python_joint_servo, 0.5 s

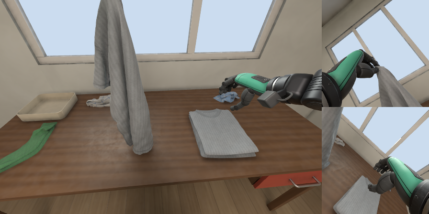R joints 35 103 -31 135 56 -30 49, 461 -271 1145, 41 10 -90, 87 24 43, 52, tips 15 13 124, 21 80 126, 4 80 125, -12 81 122, -28 83 109. L joints 88 38 -47 110 24 -69 50, 573 95 1447, 83 -14 -54, -53 9 -84, 0, tips 14 -47 123, 23 -56 127, 4 -45 124, -13 -47 122, -28 -49 109. Torso joints 330. Base. Head -5 35. Camera 109 -8 1400, 79 -7 -61, -9 -100 0
right.servo_j([0.615, 1.799, -0.545, 2.362, 0.983, -0.531, 0.858])
right.gripper.move(0.052)
right.move_thumb(0.015, 0.013, 0.124)
right.move_index(0.021, 0.080, 0.126)
right.move_middle(0.004, 0.080, 0.125)
right.move_ring(-0.012, 0.081, 0.122)
right.move_little(-0.028, 0.083, 0.109)
left.servo_j([1.540, 0.656, -0.817, 1.928, 0.423, -1.206, 0.872])
left.gripper.move(0.000)
left.move_thumb(0.014, -0.047, 0.123)
left.move_index(0.023, -0.056, 0.127)
left.move_middle(0.004, -0.045, 0.124)
left.move_ring(-0.013, -0.047, 0.122)
left.move_little(-0.028, -0.049, 0.109)
torso.move(0.330)
base.move(0.000, 0.000, 0.000)
head.move(-0.088, 0.613)

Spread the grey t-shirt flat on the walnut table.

right.servo_j([0.615, 1.797, -0.549, 2.363, 0.975, -0.530, 0.862])
right.move_thumb(0.015, 0.014, 0.124)
right.move_index(0.021, 0.081, 0.125)
right.move_middle(0.004, 0.081, 0.125)
right.move_little(-0.028, 0.082, 0.110)
left.servo_j([1.674, 0.593, -0.761, 1.829, 0.374, -1.105, 0.840])
left.move_thumb(0.021, -0.085, 0.099)
left.move_index(0.019, -0.029, 0.113)
left.move_middle(0.006, -0.035, 0.118)
left.move_little(-0.028, -0.050, 0.109)
torso.move(0.331)
head.move(-0.086, 0.615)
